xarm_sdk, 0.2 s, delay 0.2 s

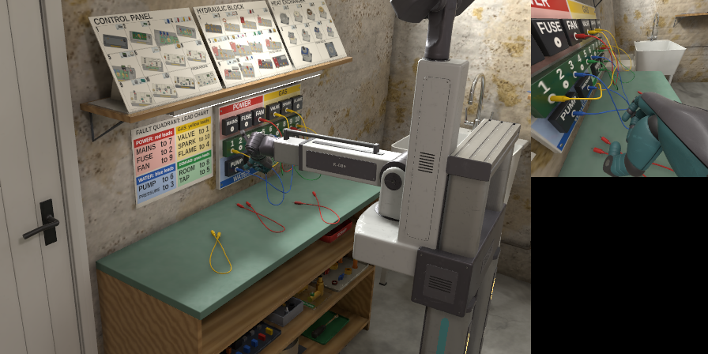R 715 -171 203, 62 -11 -78, -32 -94 -12, 20, tips 16 21 105, 17 76 105, 6 36 87, -9 32 78, -18 32 70. Base. Camera -442 1657 1027, 48 -80 -37, -85 -52 2
arm.set_servo_cartesian([715.4, -171.0, 203.2, -171.5, -38.3, -23.8])
arm.set_gripper_position(183)
arm.move_thumb(16.2, 20.7, 105.3)
arm.move_index(16.5, 75.6, 105.3)
arm.move_middle(6.3, 35.8, 86.5)
arm.move_ring(-8.8, 31.6, 78.3)
arm.move_little(-18.4, 31.8, 70.3)
base.move(0.0, 0.0, 0.0)

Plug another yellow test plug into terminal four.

arm.set_servo_cartesian([717.3, -84.2, 148.5, -173.0, -38.9, -30.8])
arm.move_thumb(16.2, 20.1, 106.1)
arm.move_index(16.5, 75.6, 105.2)
arm.move_middle(6.3, 35.9, 86.7)
arm.move_ring(-8.9, 31.5, 77.9)
arm.move_little(-18.0, 32.0, 70.9)
base.move(0.2, 0.0, 0.0)
